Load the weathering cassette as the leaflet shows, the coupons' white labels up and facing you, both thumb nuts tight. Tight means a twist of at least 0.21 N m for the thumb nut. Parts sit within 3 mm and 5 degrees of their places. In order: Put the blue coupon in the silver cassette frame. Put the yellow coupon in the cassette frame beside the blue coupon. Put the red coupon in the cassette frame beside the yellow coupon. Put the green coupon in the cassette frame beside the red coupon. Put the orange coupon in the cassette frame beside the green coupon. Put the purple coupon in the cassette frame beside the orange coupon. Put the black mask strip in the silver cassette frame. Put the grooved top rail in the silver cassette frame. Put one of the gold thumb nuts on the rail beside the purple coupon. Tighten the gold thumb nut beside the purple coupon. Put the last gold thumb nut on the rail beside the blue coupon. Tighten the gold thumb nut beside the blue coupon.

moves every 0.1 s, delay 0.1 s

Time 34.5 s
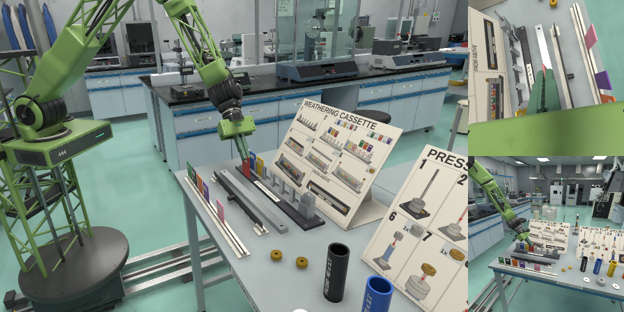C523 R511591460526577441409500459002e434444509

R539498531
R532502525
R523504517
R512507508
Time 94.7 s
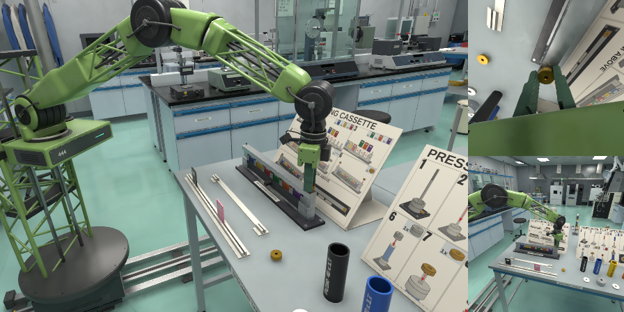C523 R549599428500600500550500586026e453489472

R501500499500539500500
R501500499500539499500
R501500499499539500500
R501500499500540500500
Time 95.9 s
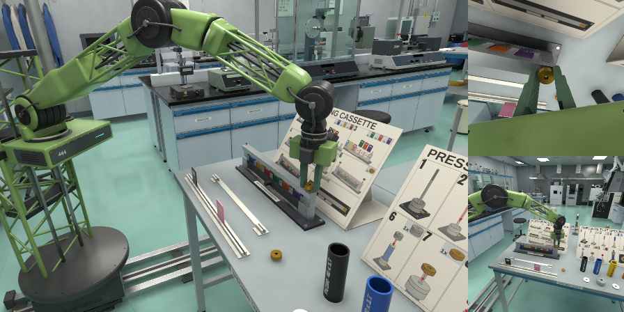C523 R550600428500600500573500432026e453490472

R500500498499539500500
R500500498499540500500
R500500499500539500500
R500500499500534500500
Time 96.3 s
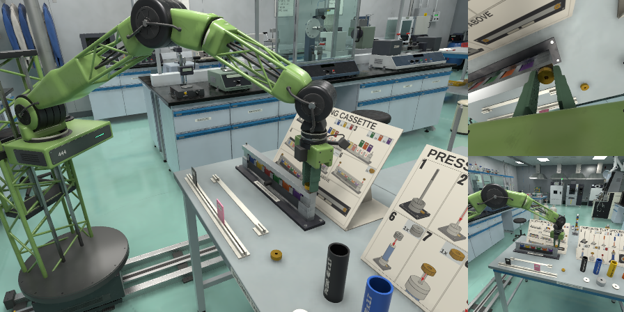C523 R550600428500600500522500403026e453490472

R500500499499528500500
R500500499499516500500
R500500499500505500500
hold
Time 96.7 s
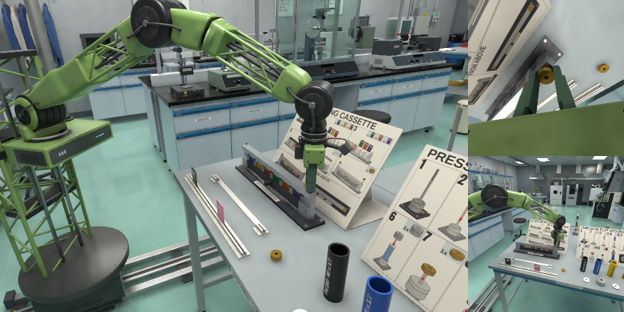C523 R550600428500600500482500402026e453490472

hold
R500500499500488500510
R500500499500476500500
R500500499500468500500
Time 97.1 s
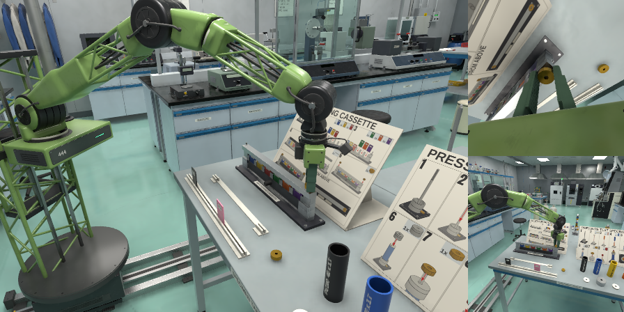C523 R550600428500600500489500401026e453490472

R500500500500463500500
R500500501500461500500
R500500501500461500500
R500500500500461500500
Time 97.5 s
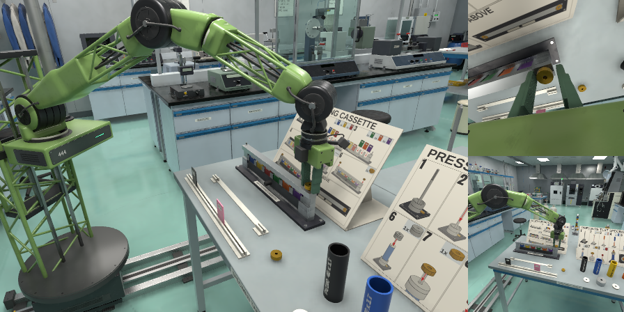C523 R550600428500600500542500409036e453490472

R500500500500461500500
R499500500500461500500
R499500500500461500500
R500500500500461500500
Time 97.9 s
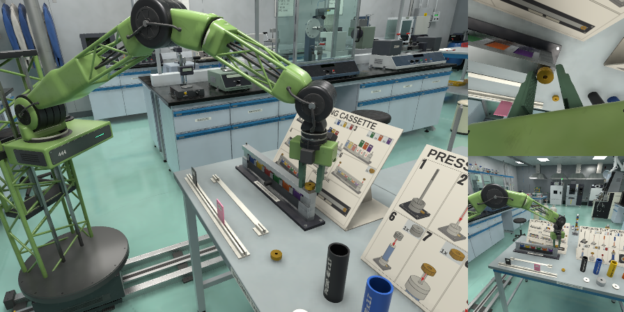C523 R550600428500600500586500449036e453490472

R500500500500461500500
R500500500500462500500
R500499500500462500500
R500500500500461500500
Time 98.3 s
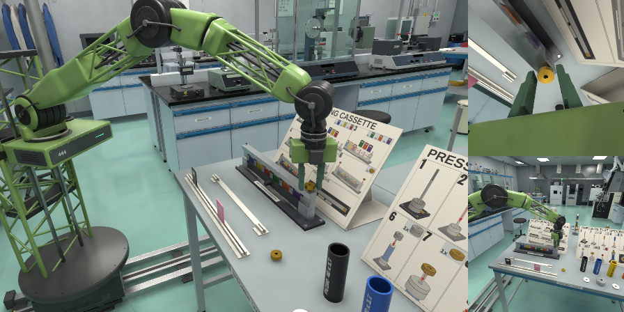C523 R549599428500600500600500506036e453490472

R500500500500461500500
R500500500500461500500
R500500500500461500500
R500500500500461500500
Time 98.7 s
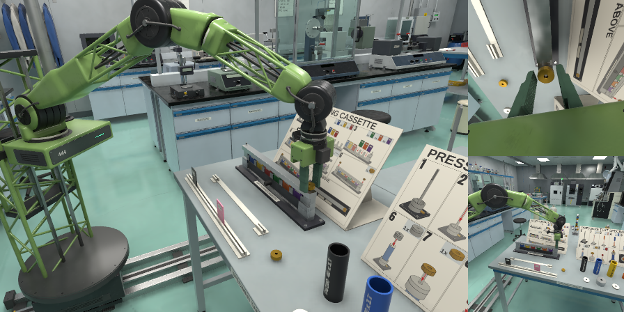C523 R549600428500600500579500562036e453490472

R500500500500461500500
R500500500500461500500
R500500500500461500500
R500500499500461500500
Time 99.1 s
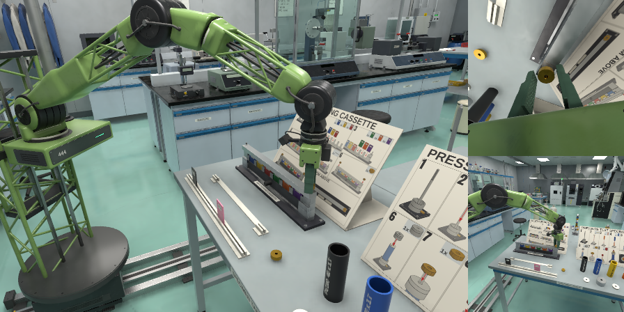C523 R549599428500600500530500595036e453490472

R500500499500462500500
R500500500500462500500
R500500501499461500500
R500500500499461500500
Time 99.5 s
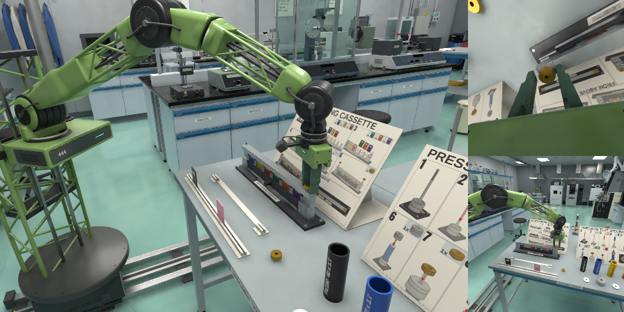C523 R549599428500600500471500596036e453490472

R500499500500461500500
R500500500500461500500
R500500500500461500500
R500500500500461500500
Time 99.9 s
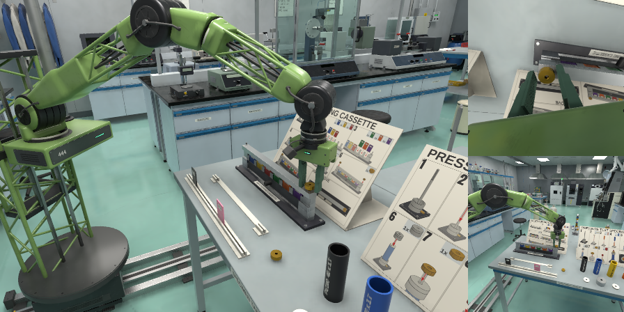C523 R549599428500600500422501562036e453489472

R500500500500461500500
R500500500500461500500
R500500500500462500500
R500500500500467500500
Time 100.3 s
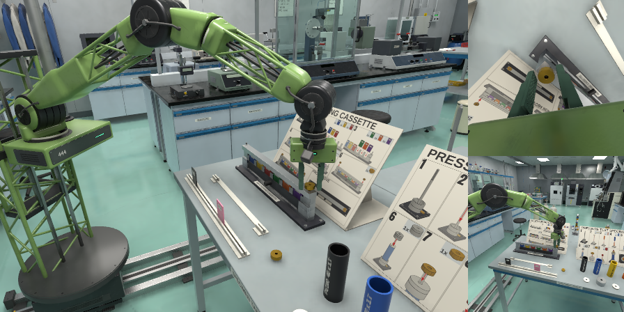C523 R549599428500600500400500507036e453489472

R500499500500473500500
R500500500500484500500
hold
hold
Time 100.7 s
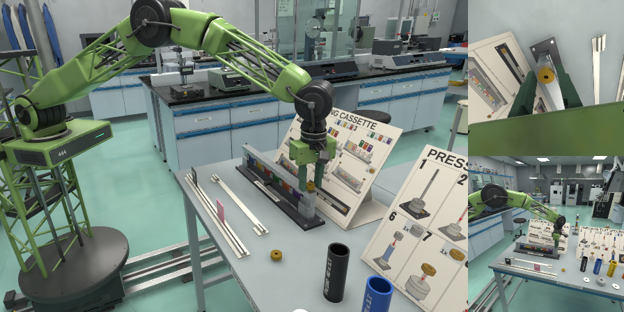C523 R549599428500600500406500467036e453490472

hold
R500500500500500500464
hold
hold
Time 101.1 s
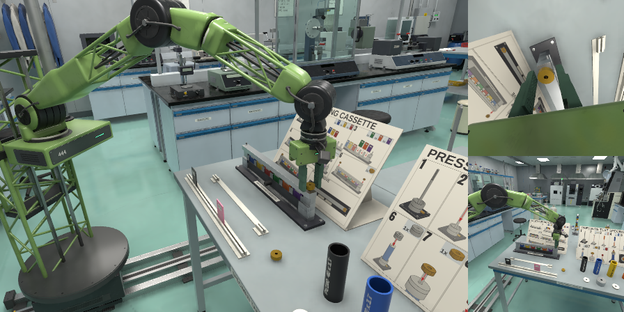C523 R549599428500600500406500467031e453490472

hold
hold
hold
R500500500500506500500
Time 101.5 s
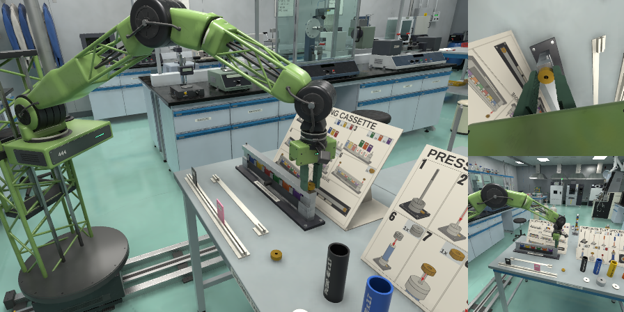C523 R549599428500600500406500467026e453490472

R500500500500518500500
R500500500500528500500
R500500500500534500500
R500500500500538500500
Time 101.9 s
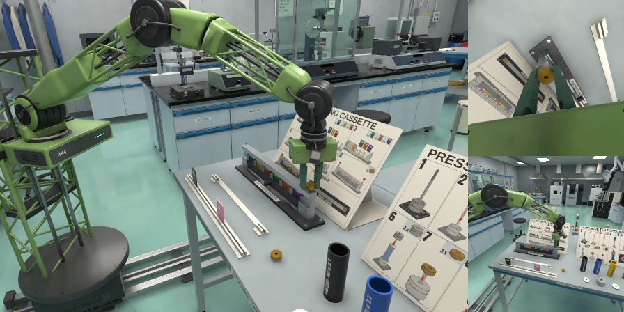C523 R549599428500600500400500498026e453490472

R500500500500539500500
R501500500500539500500
R501500500500539500500
R501500500500539500500
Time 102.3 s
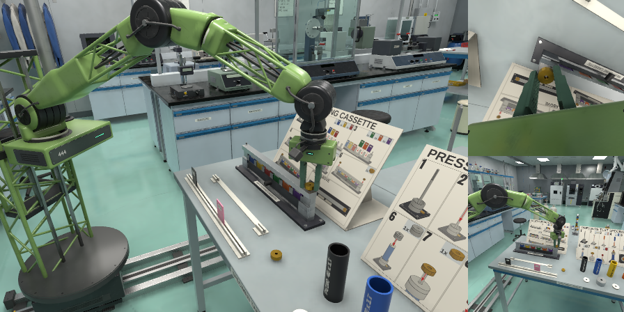C523 R549599428500600500416500555026e453490472

R501500500500539500500
R501500499500539500500
R501500499500539500500
R501500499500539500500
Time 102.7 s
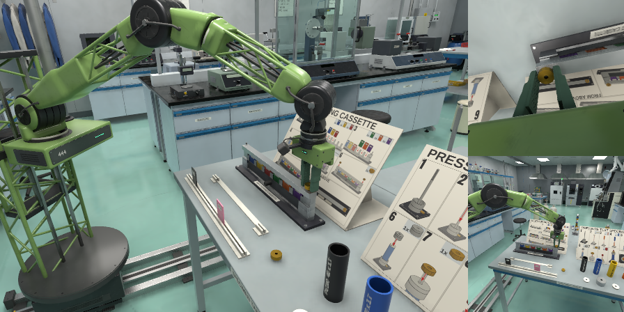C523 R549599428500600500462500592026e453490472

R501500500500539500500
R501500499500539500500
R501500499500539500500
R501500499500539500500
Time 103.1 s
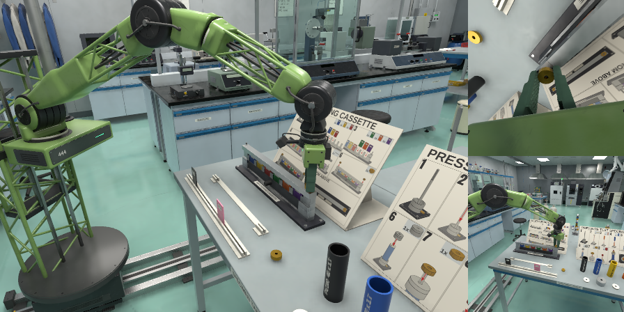C523 R549600428500600500521500598026e453490472

R501500499500539499500
R501500499499539499500
R501500499499539500500
R501500499500539500500
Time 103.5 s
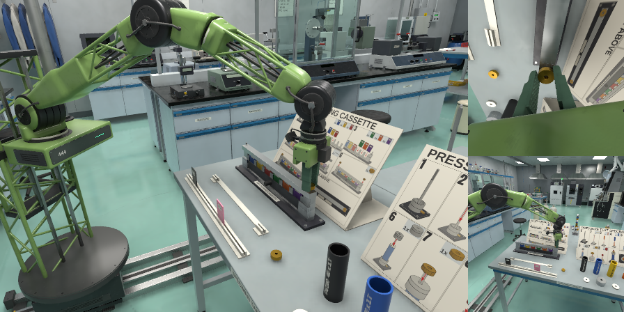C523 R549600428500600500573500569026e453489472

R501500498500539500500
R501500498500539500500
R501500498500539500500
R501500498499539500500
